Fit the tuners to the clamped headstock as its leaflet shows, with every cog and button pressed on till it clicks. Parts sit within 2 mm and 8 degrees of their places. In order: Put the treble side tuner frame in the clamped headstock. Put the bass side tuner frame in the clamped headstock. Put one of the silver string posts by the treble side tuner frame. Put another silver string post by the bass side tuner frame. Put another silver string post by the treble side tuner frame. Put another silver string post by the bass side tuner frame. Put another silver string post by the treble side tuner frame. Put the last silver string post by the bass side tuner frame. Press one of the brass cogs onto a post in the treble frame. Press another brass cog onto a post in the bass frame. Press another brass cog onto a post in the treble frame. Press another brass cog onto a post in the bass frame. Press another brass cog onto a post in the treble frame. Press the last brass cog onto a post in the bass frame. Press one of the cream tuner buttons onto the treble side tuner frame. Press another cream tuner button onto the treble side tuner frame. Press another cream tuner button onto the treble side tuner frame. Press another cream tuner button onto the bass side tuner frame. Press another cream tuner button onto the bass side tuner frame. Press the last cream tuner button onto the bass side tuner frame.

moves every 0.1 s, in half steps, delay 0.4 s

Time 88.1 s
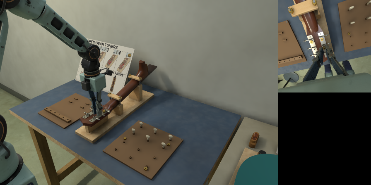C530 R448643457500600500581500441011e407514406

hold
hold
R500500500500500500515
R500500500500500500507
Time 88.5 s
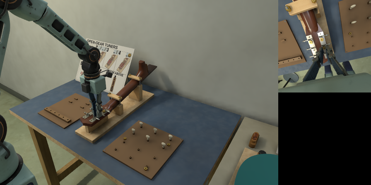C530 R448645456500600500581500441011e407515408

hold
hold
R502496501
R503482499
R508468498
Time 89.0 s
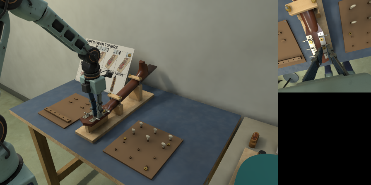C530 R448645456500600500581500441018e407515407

R531468489
R557480478
R581492471
R593502466
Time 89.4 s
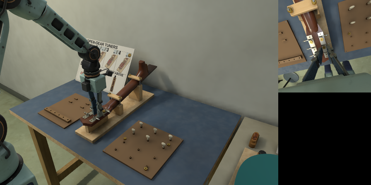C530 R449643456500600500581500441018e407514407

R600508465
R604514463
R602516462
R601518464
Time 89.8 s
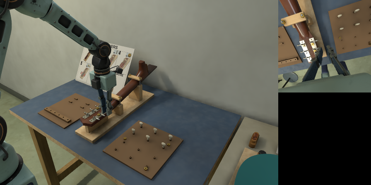C530 R462639451499600500581501441018e411513404

R601520464
R601522464e560540512
R601524464498500499500e561544510
R599528464e565548501
